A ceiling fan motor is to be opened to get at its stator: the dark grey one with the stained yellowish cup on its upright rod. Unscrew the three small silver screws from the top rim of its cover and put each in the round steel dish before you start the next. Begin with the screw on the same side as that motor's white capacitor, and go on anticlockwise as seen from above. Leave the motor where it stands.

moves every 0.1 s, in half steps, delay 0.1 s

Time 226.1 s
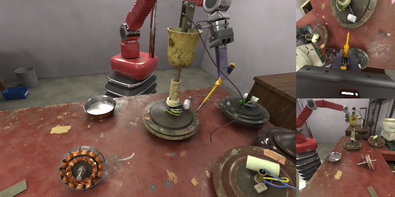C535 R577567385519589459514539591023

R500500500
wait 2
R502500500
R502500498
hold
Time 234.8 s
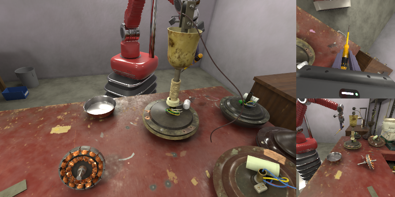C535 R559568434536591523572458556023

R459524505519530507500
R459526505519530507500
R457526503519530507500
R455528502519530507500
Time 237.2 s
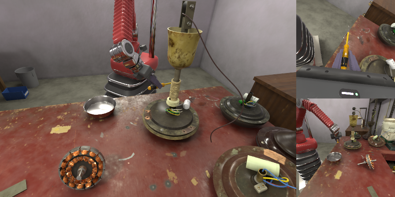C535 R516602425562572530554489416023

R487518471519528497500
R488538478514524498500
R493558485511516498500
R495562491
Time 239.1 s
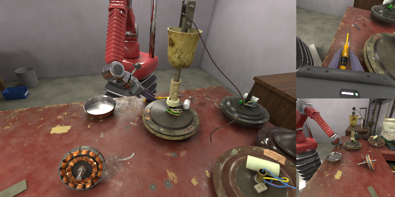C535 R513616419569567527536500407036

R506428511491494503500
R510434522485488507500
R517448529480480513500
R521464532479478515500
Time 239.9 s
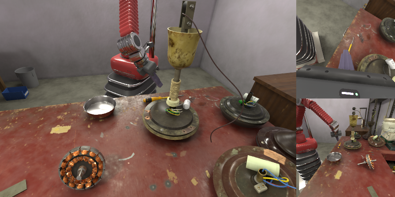C535 R521600428549584524559488421000

R555500510488472522500
R559502502488474522500
R564504493486474522500
R567504485486474522500
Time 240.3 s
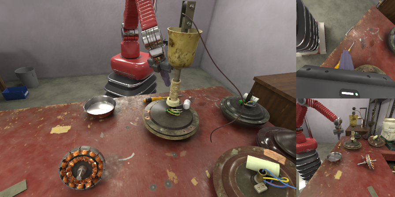C535 R533601428531592524575492435000

R573504478484474522500
R576504470482474519500
R577502463480474519500
R577502454479476517500
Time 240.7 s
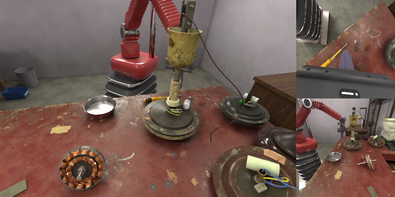C535 R549602422513598517587497451000

R572498445477476514500
R565496438476474510500
R555492428476472508500
R542488420477470506500
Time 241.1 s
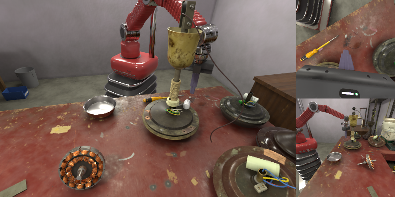C535 R562601410502600503595499468000

R525484413477470504500
R512480407479470504500
R497478402479470504500
R484478402481470503500
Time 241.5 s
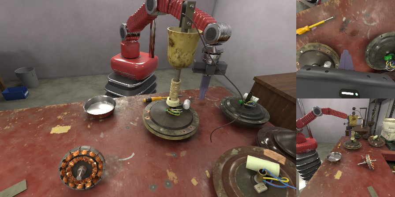C535 R566598394500600491599499486000

R471486410484474501500
R467502421486480502500
R467518442491488503500
R474526461496494501500
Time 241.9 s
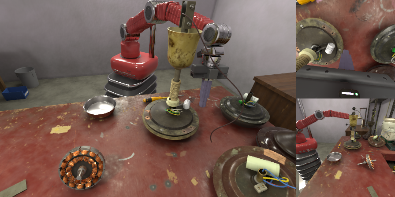C535 R559598376500598480600500504000

R485522481
hold
hold
hold
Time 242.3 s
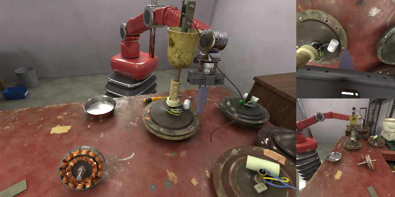C535 R557601373500598480600501505000

hold
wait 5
R493502503
R489508504
R489508502
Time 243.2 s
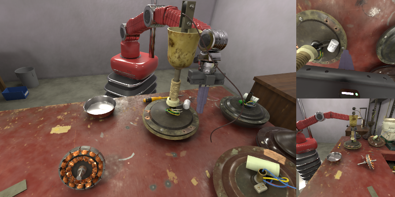C535 R556602373500598479600501505000

R496506499
hold
hold
R500498500
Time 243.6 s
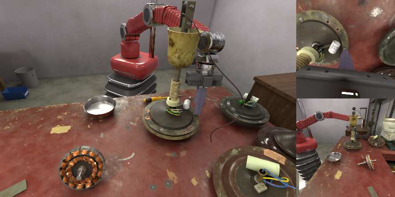C535 R555603373500598479600501505000

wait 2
R500500500
hold
R500500500
hold
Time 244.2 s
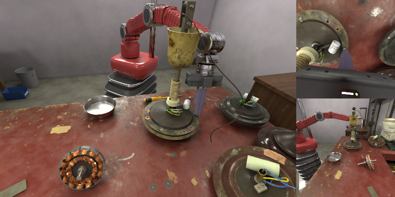C535 R555603373500598479600501505000

hold
R500500498
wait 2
R502498500
hold
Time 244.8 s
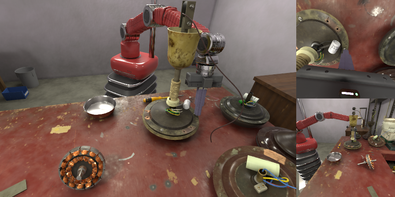C535 R555604373500598479600501505000

hold
R500498500
R500500500
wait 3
R500502498
hold
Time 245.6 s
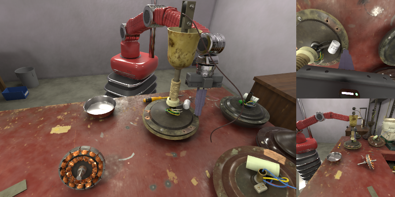C535 R556604373500598480600501505000

hold
R500502500
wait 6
R500496500
R502492500
R512492500
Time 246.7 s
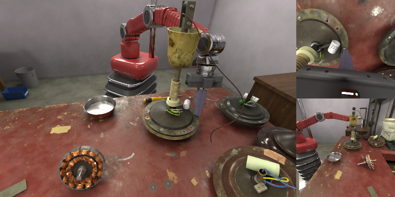C535 R556604373500598480600501505000

R522496500
R518504501
R506508501
R496506499
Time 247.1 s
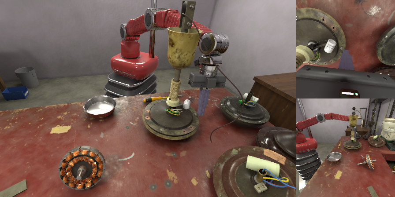C535 R559604373500598480600501505000

R492500501
R493498505
R496498513
R497498518
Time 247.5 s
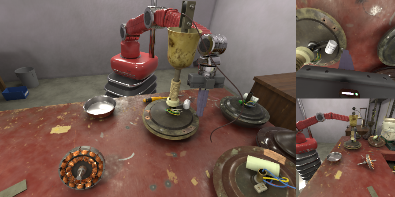C535 R558605373501598479600500505000

R497498520
R502498513
R505496507
R506492503
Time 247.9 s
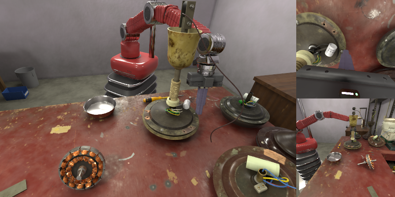C535 R558605376501598479600500505000

R502486500
R501486492
R500490488
R500496490
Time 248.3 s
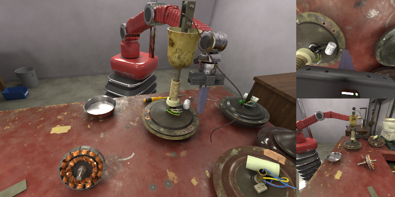C535 R558603374500598479600501505000

hold
hold
hold
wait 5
R501500496
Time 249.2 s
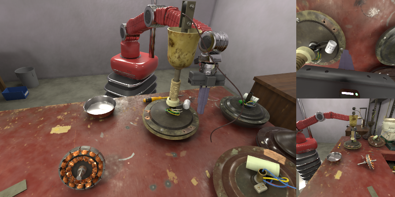C535 R558603374500598479600501505000

R502502490
R501508492
R501510496
R496506499
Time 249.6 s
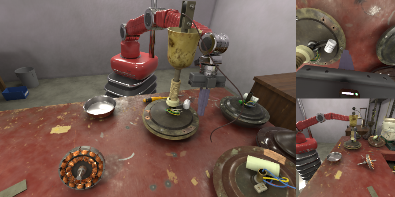C535 R559604373500598480600501505000

R492502501
R493498507
R497498516
R496498522
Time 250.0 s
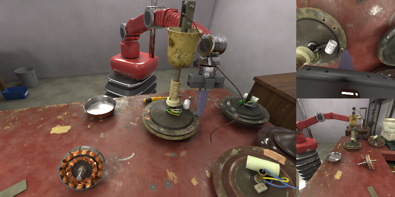C535 R558605373501598479600500505000

R496498522
R501498516
R505498505
R506498487
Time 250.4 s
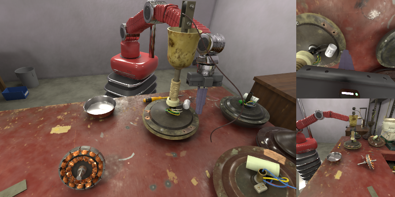C535 R558605376501598479600500505000

R502498474
R497498479
R493498493
R495498507
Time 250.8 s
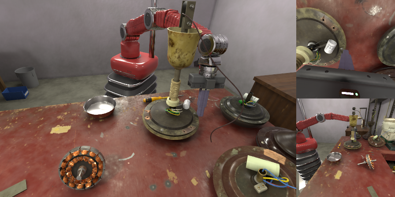C535 R558605373500598480600501505000

R498498514
R496498522
R496498522
R501498516
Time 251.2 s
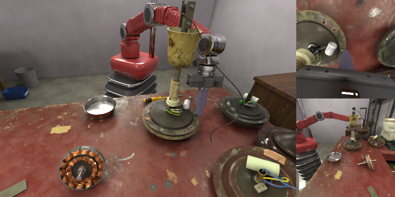C535 R558605375501598479600500505000

R505498505
R508498487
R504498474
R497498479
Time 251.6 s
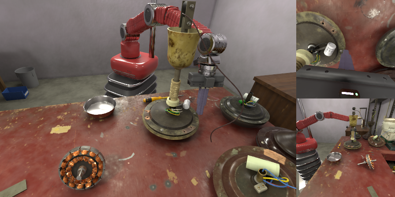C535 R559605374500598480600501505000

R491498492
R493496505
R498496514
R498496522
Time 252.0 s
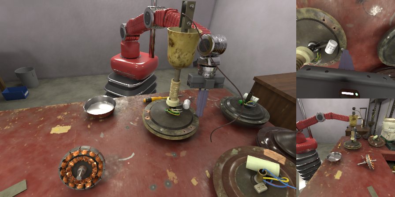C535 R558605373501598479600500505000

R498498524
R501498516
R505498505
R506498487
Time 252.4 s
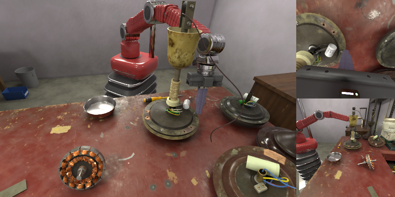C535 R558605376501598479600500505000

R502498474
R497498479
R493498493
R495496507
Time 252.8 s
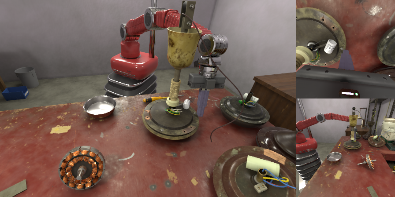C535 R558605373500598480600501505000

R496496513
R497498520
R496498522
R501498516
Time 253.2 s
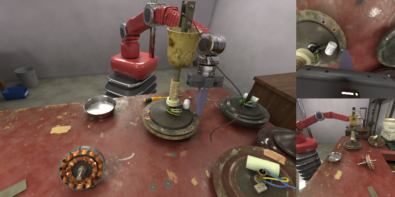C535 R558605375501598479600500505000

R505498507
R506498487
R504498474
R497500479
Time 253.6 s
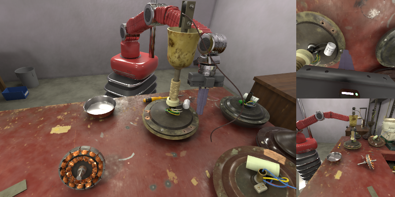C535 R558605374500598479600501505000

R493498493
R493496505
R498496514
R499498520
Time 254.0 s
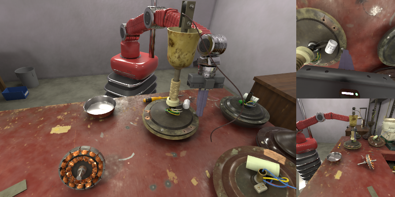C535 R558605373501598479600500505000

R498498524
R501498516
R505496507
R506490501
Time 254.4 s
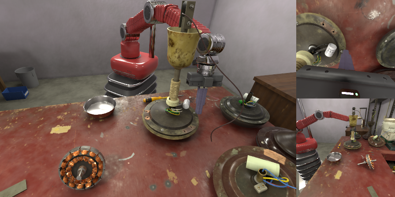C535 R558605376501598479600500505000

R504484499
R501486492
R501492484
R500496486
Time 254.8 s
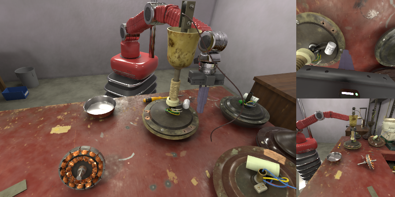C535 R558603375500598479600501505000

hold
hold
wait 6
R500498500
R500502500
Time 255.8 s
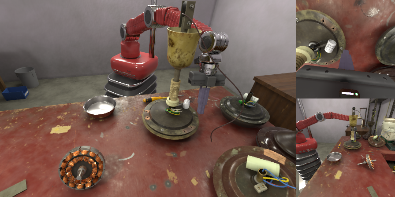C535 R558603374500598479600501505000

R498508500
R498510500
R494506501
R491502503
